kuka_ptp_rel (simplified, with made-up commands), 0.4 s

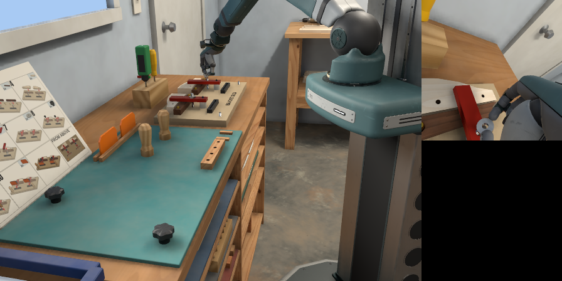R joints 77 58 68 16 4, 250 -716 880, 4 0 -100, 16 -99 1, 10, tips 17 26 107, 18 59 109, 6 45 65. Torso joints 637. Base. Camera 671 857 1284, -24 -89 -39, -96 27 -3

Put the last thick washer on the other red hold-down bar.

PTP_REL {A1 -0.68, A2 0.97, A3 -2.81, A4 2.31, A5 -1.31}
GRIP(0.0)
